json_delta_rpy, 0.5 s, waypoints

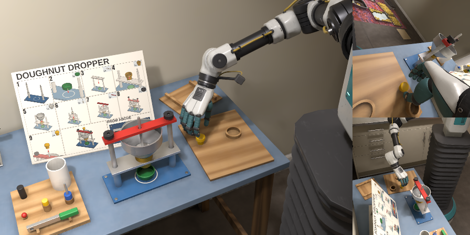R 325 -422 76, 0 0 -100, 65 76 0, 44, tips 15 17 124, 21 76 125, 4 76 125, -13 77 122, -28 79 109. Base. Camera 447 650 1000, -3 -78 -63, -99 8 -5

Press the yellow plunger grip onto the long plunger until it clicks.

{"arm": {"position": {"x": 0.0, "y": -0.4, "z": -2.6}, "rotation": {"roll": -0.1, "pitch": 0.0, "yaw": -0.1}, "thumb": {"thumb_x": 0.2, "thumb_y": -0.1, "thumb_z": 0.0}, "index": {"index_x": 0.2, "index_y": -0.3, "index_z": -0.1}, "middle": {"middle_x": 0.0, "middle_y": -0.8, "middle_z": 0.0}, "ring": {"ring_x": 0.1, "ring_y": -0.8, "ring_z": 0.0}, "little": {"little_x": 0.0, "little_y": 0.2, "little_z": 0.0}}, "base": {"forward": -0.7, "left": 0.4, "turn_left": 0.0}}
